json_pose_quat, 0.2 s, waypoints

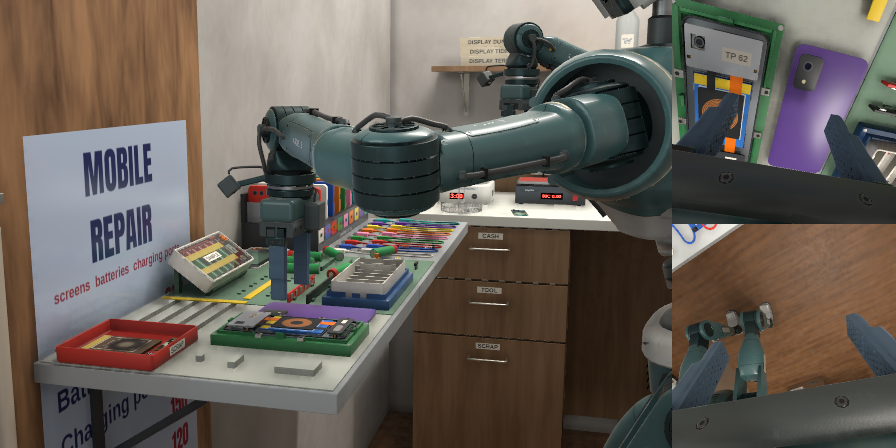R 346 -348 1101, 1 0 -100, 0 -100 0, 110. L 430 336 960, 1 1 -100, 25 -97 -1, 81. Base. Camera -188 1239 1230, 51 -84 -17, -86 -52 -1
{"right": {"position": [0.346, -0.348, 1.101], "rotation": [0.001, -1.000, 0.000, -0.006], "gripper": 0.110}, "left": {"position": [0.430, 0.336, 0.960], "rotation": [0.005, -0.992, -0.128, -0.004], "gripper": 0.081}, "base": [0.000, 0.000, 0.000]}

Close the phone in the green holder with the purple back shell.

{"right": {"rotation": [0.000, -1.000, 0.000, 0.000]}, "left": {"position": [0.419, 0.294, 0.943], "rotation": [0.003, -0.992, -0.128, -0.003]}}
